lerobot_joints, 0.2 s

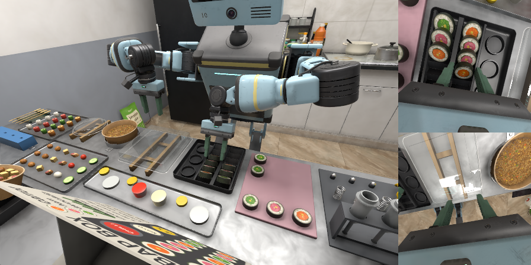R joints 141 60 -92 125 105 -96 65, 412 -261 953, 1 0 -100, 0 -100 0, 56. L joints 131 14 -105 118 -112 81 -72, 456 10 839, 41 0 -91, 1 -100 0, 48. Torso joints 332. Base. Camera 948 187 1273, -76 -36 -54, -40 92 -5
{"right_j1.pos": 140.5, "right_j2.pos": 60.5, "right_j3.pos": -92.4, "right_j4.pos": 125.3, "right_j5.pos": 104.9, "right_j6.pos": -95.5, "right_j7.pos": 65.4, "right_grip.pos": 51, "left_j1.pos": 131.3, "left_j2.pos": 14.3, "left_j3.pos": -105.0, "left_j4.pos": 118.0, "left_j5.pos": -112.1, "left_j6.pos": 81.1, "left_j7.pos": -72.2, "left_grip.pos": 44, "t1.pos": 331.7, "forward.pos": 0.0, "left.pos": 0.0, "turn_left.pos": 0.0}

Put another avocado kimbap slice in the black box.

{"right_j1.pos": 140.5, "right_j2.pos": 60.5, "right_j3.pos": -92.4, "right_j4.pos": 125.3, "right_j5.pos": 104.9, "right_j6.pos": -95.5, "right_j7.pos": 65.4, "right_grip.pos": 51, "left_j1.pos": 131.8, "left_j2.pos": 14.4, "left_j3.pos": -104.4, "left_j4.pos": 118.1, "left_j5.pos": -111.3, "left_j6.pos": 81.5, "left_j7.pos": -72.5, "left_grip.pos": 52, "t1.pos": 331.7, "forward.pos": -0.1, "left.pos": 0.1, "turn_left.pos": 0.0}
